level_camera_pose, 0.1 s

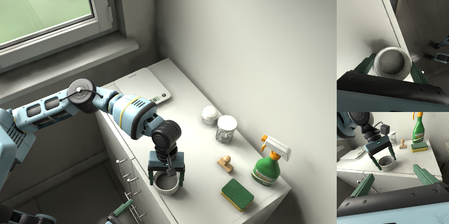R -73 876 297, 57 33 75, 79 0 -61, 108. L -9 951 439, -1 96 -29, -100 0 5, 90. Camera 984, 0 79 61, 100 0 0
R482719324557533575579500439108 L498738360499596471400500505090

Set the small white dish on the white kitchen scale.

L498736360499596471400500505080
